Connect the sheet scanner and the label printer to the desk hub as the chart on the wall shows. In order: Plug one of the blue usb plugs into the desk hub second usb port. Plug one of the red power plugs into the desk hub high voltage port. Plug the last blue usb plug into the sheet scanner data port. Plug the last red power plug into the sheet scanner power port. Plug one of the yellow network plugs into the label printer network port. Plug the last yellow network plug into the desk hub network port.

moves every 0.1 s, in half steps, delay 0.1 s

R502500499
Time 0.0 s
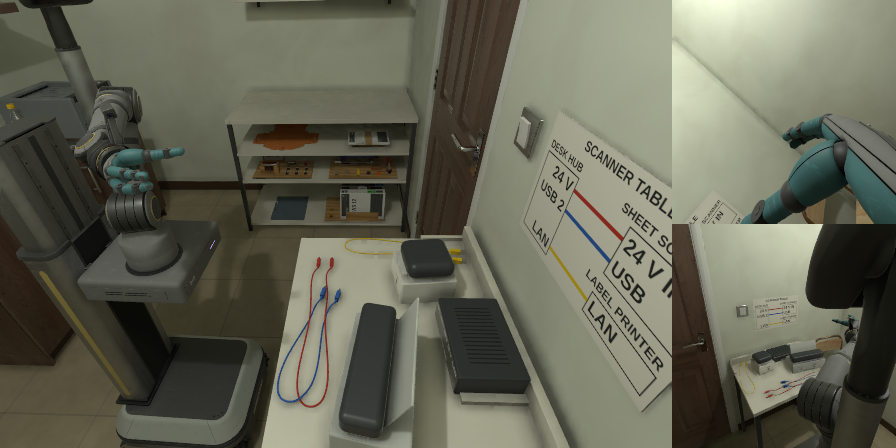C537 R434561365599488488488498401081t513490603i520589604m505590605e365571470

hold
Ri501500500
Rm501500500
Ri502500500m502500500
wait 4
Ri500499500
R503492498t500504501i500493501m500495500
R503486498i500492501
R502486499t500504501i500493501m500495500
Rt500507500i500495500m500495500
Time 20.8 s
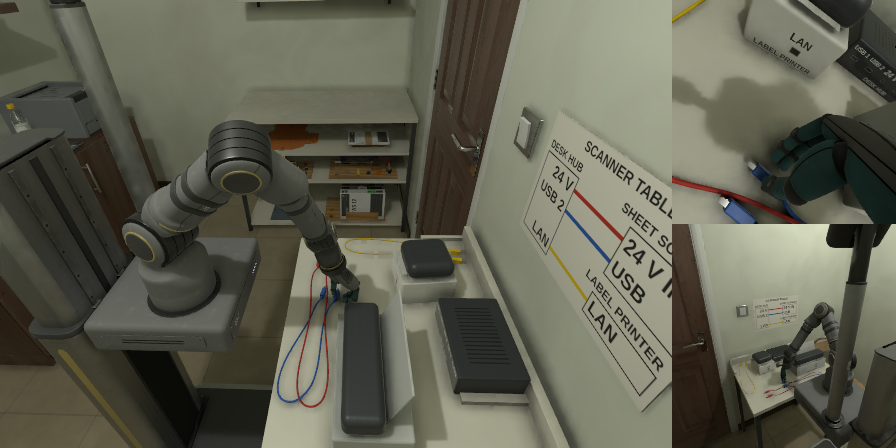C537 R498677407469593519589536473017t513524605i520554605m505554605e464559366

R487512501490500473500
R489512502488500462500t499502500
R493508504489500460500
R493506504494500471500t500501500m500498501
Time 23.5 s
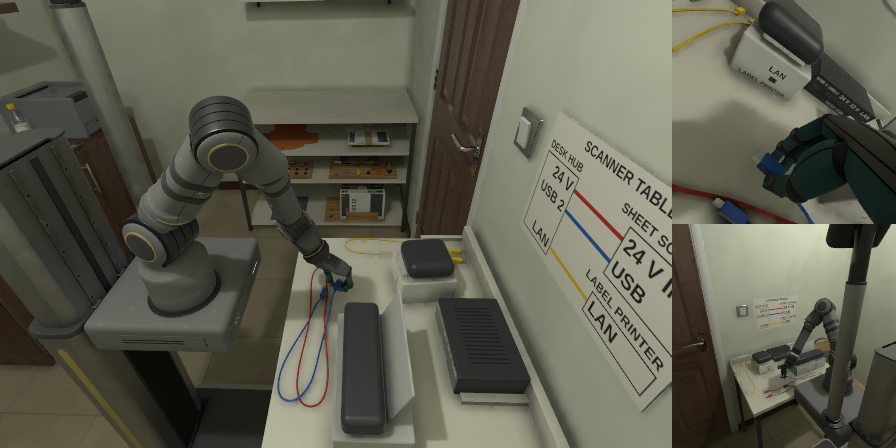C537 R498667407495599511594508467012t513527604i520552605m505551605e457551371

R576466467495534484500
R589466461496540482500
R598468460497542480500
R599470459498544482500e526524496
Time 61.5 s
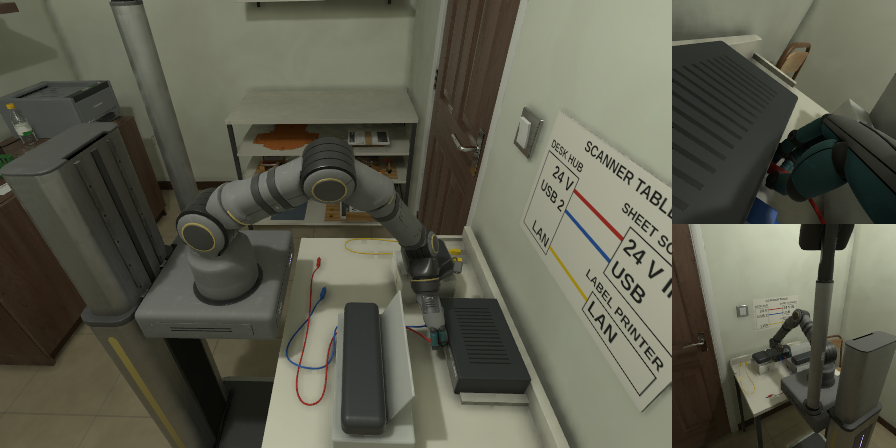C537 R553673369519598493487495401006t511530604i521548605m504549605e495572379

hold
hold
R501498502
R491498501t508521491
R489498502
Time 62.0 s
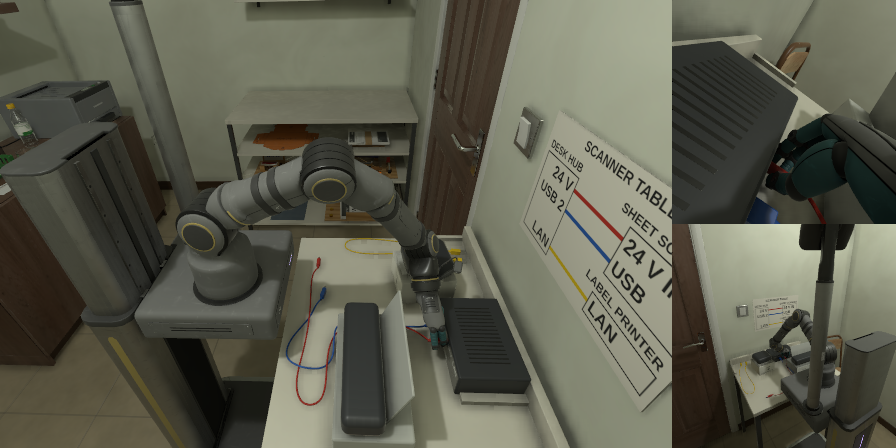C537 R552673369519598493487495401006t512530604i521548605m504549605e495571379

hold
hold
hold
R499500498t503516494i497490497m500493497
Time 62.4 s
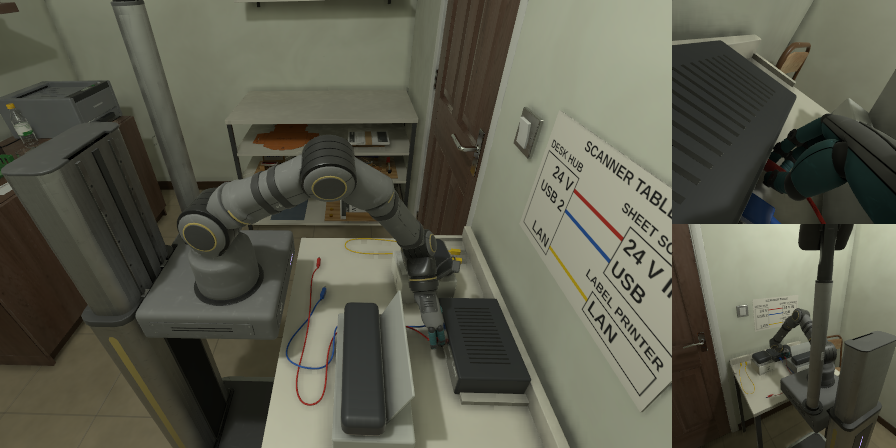C537 R552673369520598493488495401006t514530604i522548605m504549605e495571379

R500500500t501506498i499497499m500498499
R502500499t500499500i500501500m500501500
R502496499t500499500m500501500
R500486500500498500500t500498500i500502500m500502500
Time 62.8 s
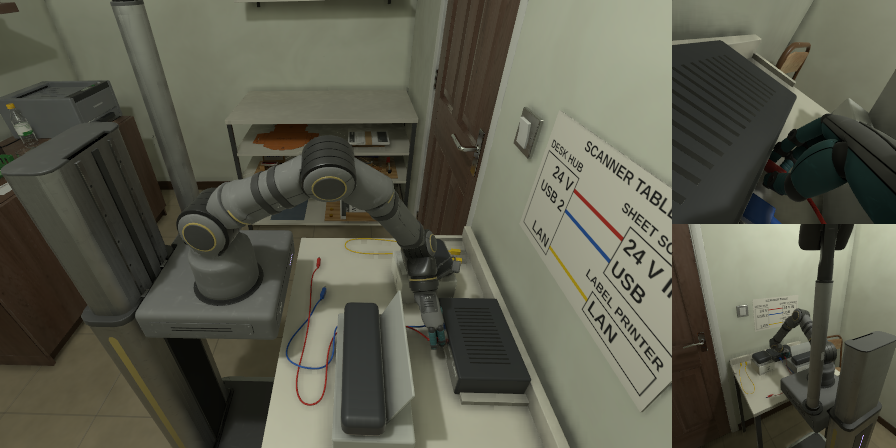C537 R552673369520598493487495401010t513528605i522550606m505550605e495571379

R496470505499496498500t501501500i500500499m500500499
R491456512499490498500t501498500i500503500m500503500
R489446523496482498500t500498500i500504500m500502500
R486448534493472497500i499503500
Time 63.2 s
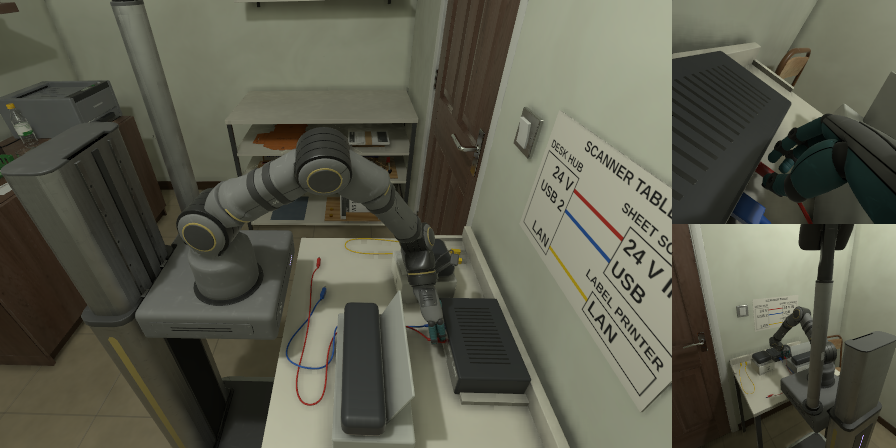C537 R551667371521598493493495400014t514526605i522553606m505553605e492566379

R486452542492466495500t499499500
R487460548492464495500i499500500m501500500
R492466547492464495500
R496472547493464497500
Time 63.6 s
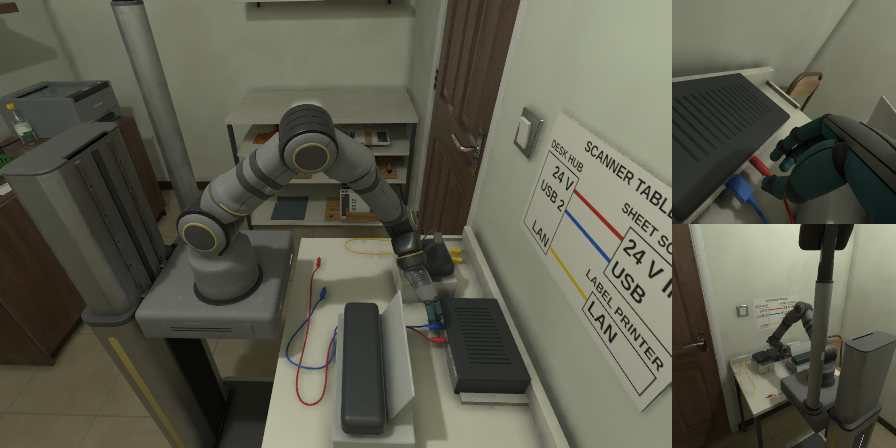C537 R549659379525597493514490401015t513525605i521554605m505553605e486558383

R499478543493466497500
R499484536493472497500
R499488529493478497500
R499492517
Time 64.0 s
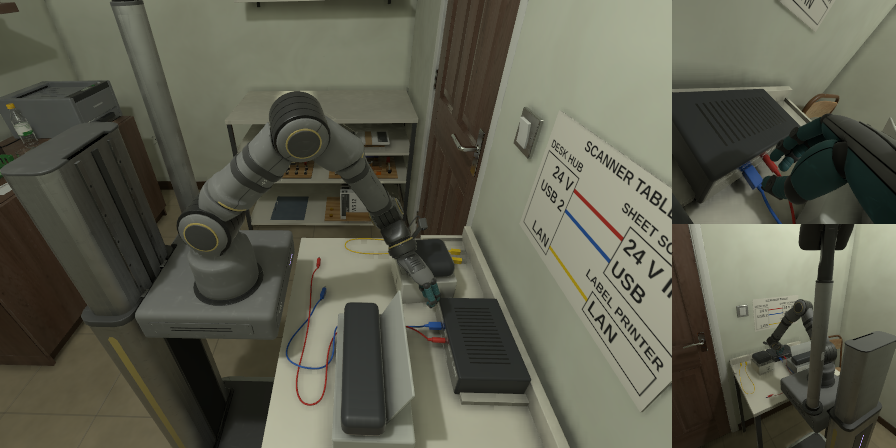C537 R549656386528596494531485406015t513525605i521554606m506553605e483555385

hold
hold
hold
hold
B493501500
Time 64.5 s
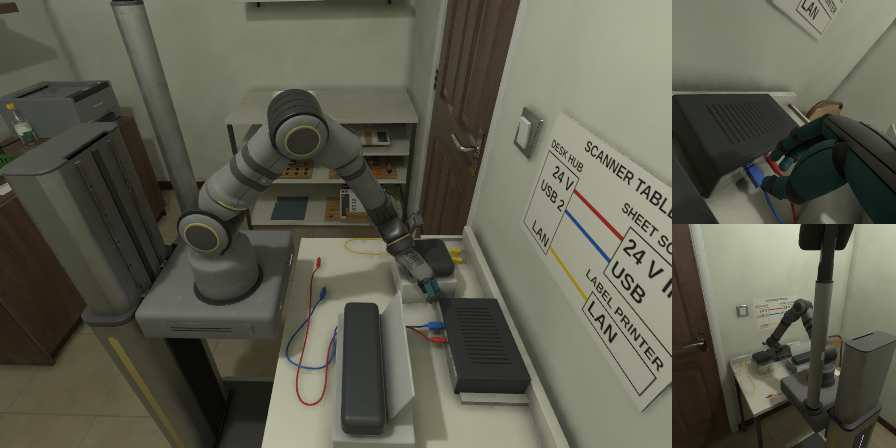C537 R548656387529596494533484407015t513525605i521554606m506553605e483555386

B482504500
B468507500
B456510500
B446512500
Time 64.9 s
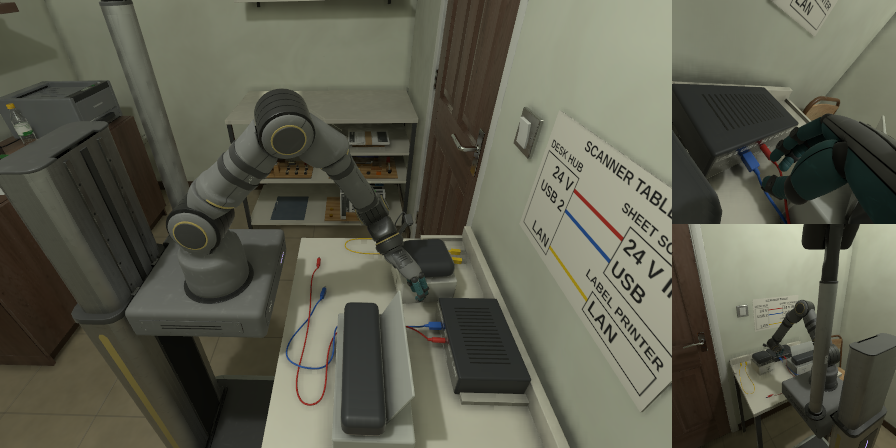C537 R538656390528596494533484407015t513525605i521554606m506553605e472555389

B439513500
B435514500
B434514500
B436514500
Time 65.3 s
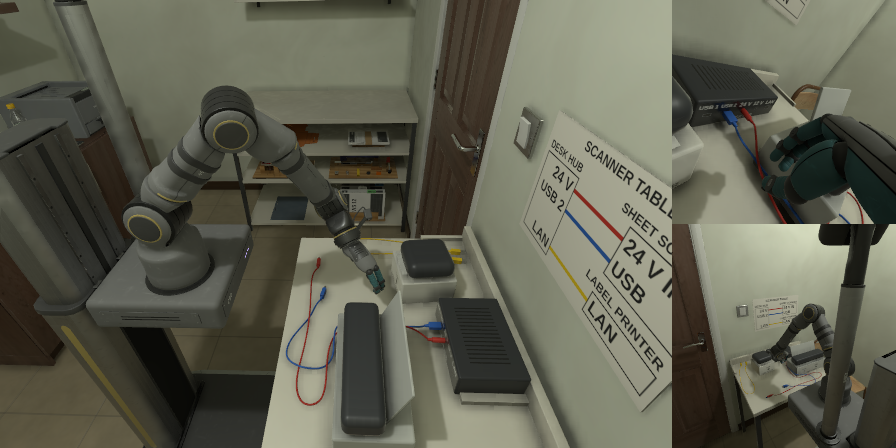C537 R512656397529596494533484407015t513525605i521554606m506553605e447555395

B441513499
B449511499
B460509500
B473506500
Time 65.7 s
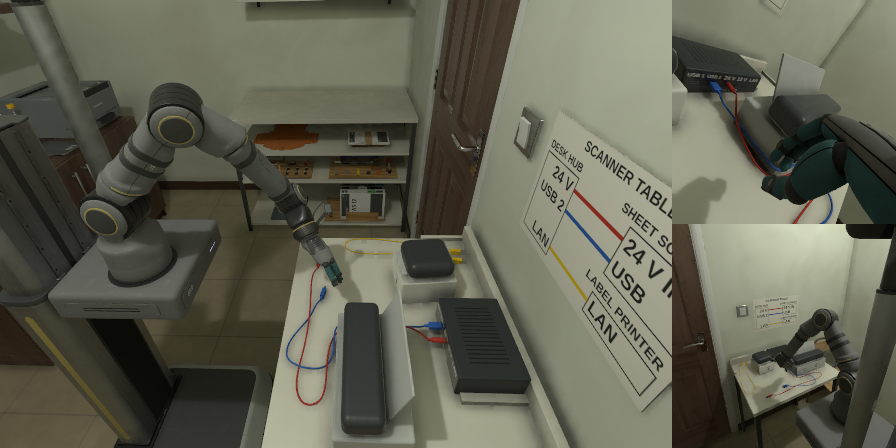C537 R491655402529596494533484407015t513525605i521554606m506553605e426555401

B487503500
hold
hold
hold
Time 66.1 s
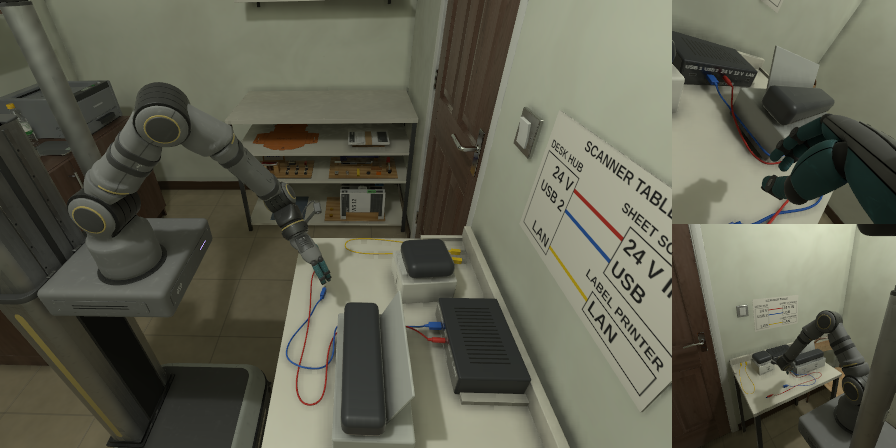C537 R489656403529596494533484407015t513525605i521554606m506553605e423555402

hold
R498500501497492499500
R498504504497484499500
R495506508494476499500
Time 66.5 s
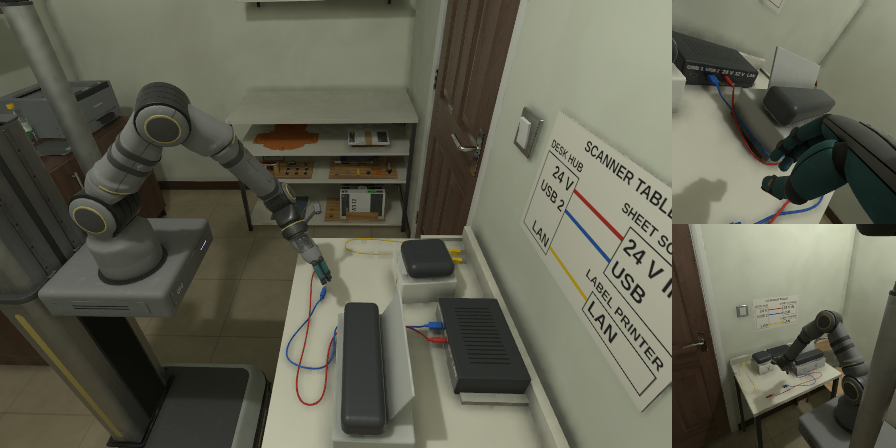C537 R488656403529595494536483408015t513525605i521554606m506553605e423554402

R494508509493470500500
R494508509490464499500
R494508509489460497500
R493508511489458497500
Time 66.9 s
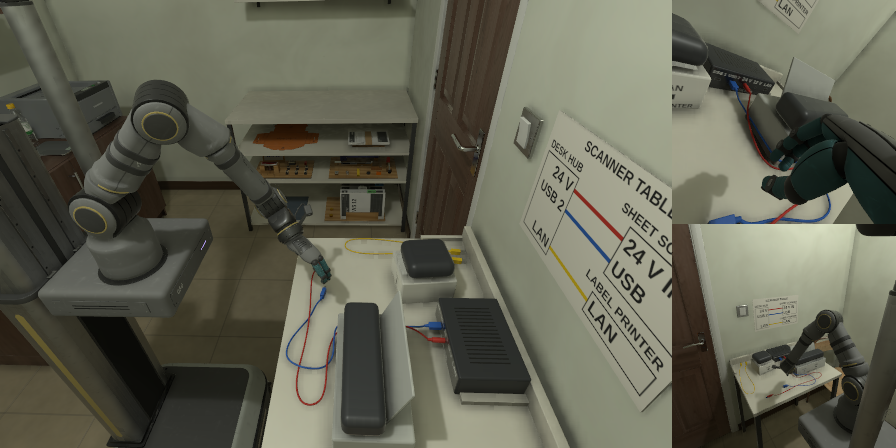C537 R487657405531595495554478419015t513525605i521554606m506553605e422553402

R493510511489458497500
R491512512489458497500
R491512512489456497500
R491512512487456498500
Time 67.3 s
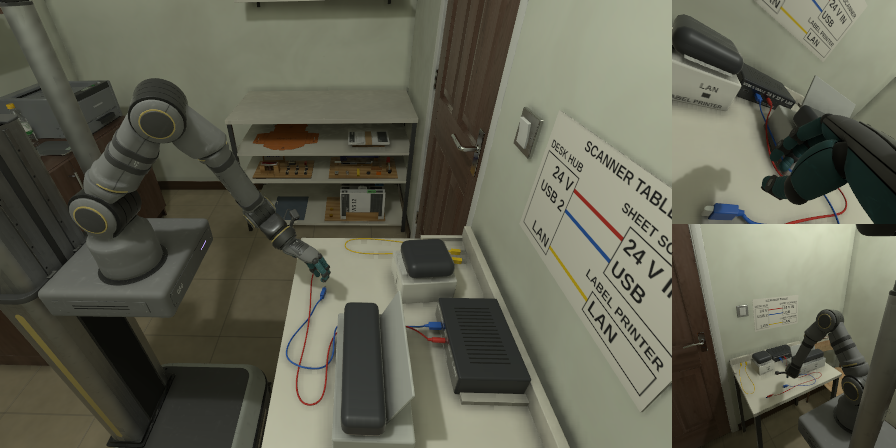C537 R486659407533594497572472437015t513525605i521554606m506553605e421553402

R493512511487458498500
R493516511487460498500
R492518510489462497500
R494522509489464497500
